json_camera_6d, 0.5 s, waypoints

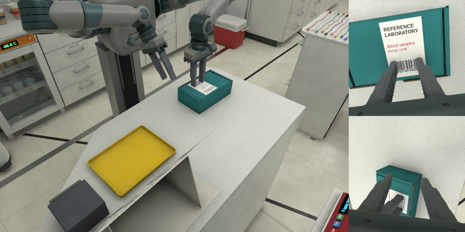R -26 -167 1037, 42 81 41, -56 -13 82, 60. L 104 -156 1115, 2 75 67, -74 46 -49, 40. Base. Camera 718, -2 -74 -67
{"right": {"position": [-0.026, -0.167, 1.037], "rotation": [-0.718, 0.573, -0.395, -0.556, -0.129, 0.821], "gripper": 0.060}, "left": {"position": [0.104, -0.156, 1.115], "rotation": [0.677, 0.479, -0.559, -0.736, 0.465, -0.493], "gripper": 0.040}, "base": [0.000, 0.000, 0.000]}

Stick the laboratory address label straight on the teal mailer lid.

{"right": {"position": [-0.042, -0.162, 1.023], "rotation": [-0.722, 0.587, -0.367, -0.571, -0.206, 0.795], "gripper": 0.060}, "left": {"position": [0.104, -0.153, 1.119], "rotation": [0.677, 0.485, -0.554, -0.736, 0.466, -0.492], "gripper": 0.040}, "base": [0.000, 0.000, 0.000]}
